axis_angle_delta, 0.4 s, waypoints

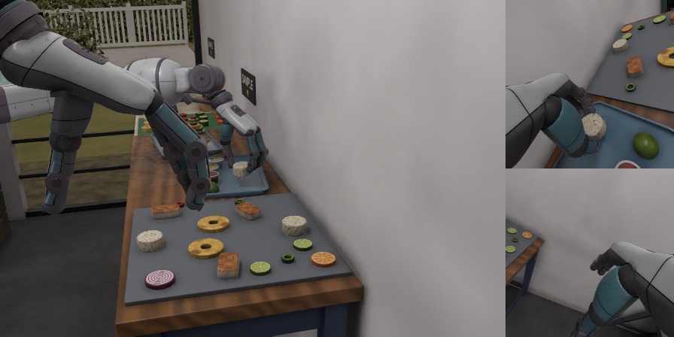R 582 -329 312, 1 0 -100, 100 0 1, 119, tips 21 -14 152, 30 130 154, 6 130 155. L 749 459 72, -1 -1 -100, -82 58 1, 44, tips 22 -25 153, 34 -89 155, 9 -89 154. Camera 679 -805 496, 7 94 -33, 100 -9 -3

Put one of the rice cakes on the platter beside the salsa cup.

right position: 0.0 0.0 0.0; thumb: 0.0 0.0 0.0; index: 0.0 0.0 0.0
left position: 0.0 0.0 -2.0; rotation: 0.95 -0.23 0.21 0.2; gripper: 2.8; thumb: 0.0 -0.3 -0.1; index: 0.0 0.1 0.0; middle: 0.0 0.1 0.0
